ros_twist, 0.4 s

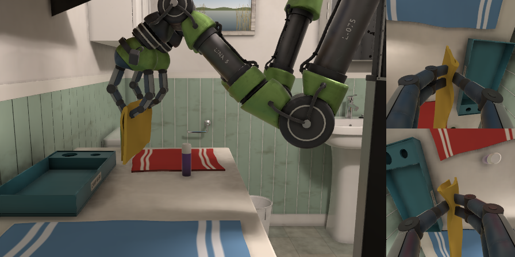R 546 -67 222, 16 -2 -99, -98 8 -16, 2, tips 0 -9 145, 12 10 145, -12 10 146. L 561 122 223, 17 0 -99, 99 1 17, 2, tips 0 8 144, 12 -10 146, -12 -11 146. Base. Camera 416 910 318, 1 -99 -17, -100 -1 0

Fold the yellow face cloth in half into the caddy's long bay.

right_twist: {linear: {x: 0.241, y: -0.011, z: -0.031}, angular: {x: -0.02, y: -0.15, z: 0.06}}
right_gripper: {position: 0.000}
right_thumb: {thumb_x: 0.000, thumb_y: 0.000, thumb_z: 0.000}
right_index: {index_x: 0.000, index_y: 0.000, index_z: 0.000}
right_middle: {middle_x: 0.000, middle_y: -0.002, middle_z: 0.000}
left_twist: {linear: {x: 0.226, y: -0.013, z: -0.028}, angular: {x: 0.00, y: -0.12, z: -0.03}}
left_gripper: {position: 0.000}
left_thumb: {thumb_x: 0.000, thumb_y: 0.000, thumb_z: 0.000}
left_index: {index_x: 0.000, index_y: 0.000, index_z: 0.000}
left_middle: {middle_x: 0.000, middle_y: 0.000, middle_z: 0.000}
cmd_vel: {linear: {x: 0.000, y: 0.000}, angular: {z: 0.000}}
